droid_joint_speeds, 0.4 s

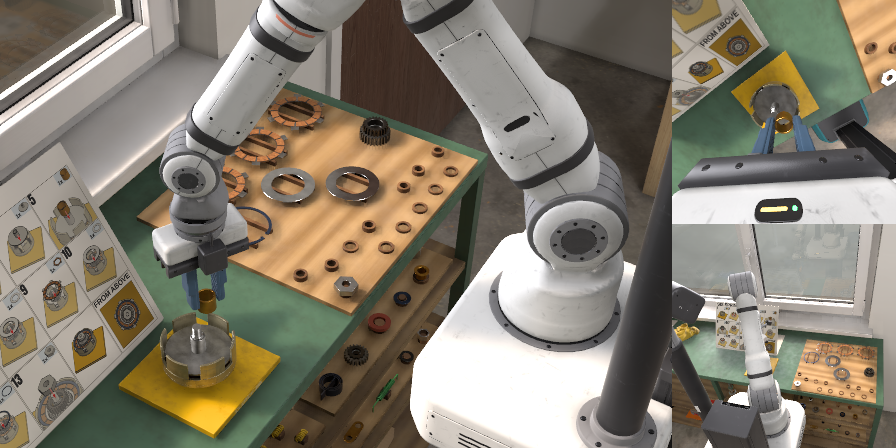R joints -26 29 120 -1 31 55, 465 194 150, 0 -1 -100, -49 -87 1, 25. Torso joints 532. Base. Camera -191 1011 1192, 37 -65 -66, -86 -51 2

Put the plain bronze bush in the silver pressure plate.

[-0.06, 0.13, -0.07, 0.00, -0.06, 0.06, 0.82, 0.000, 0.000, 0.000, 0.000]
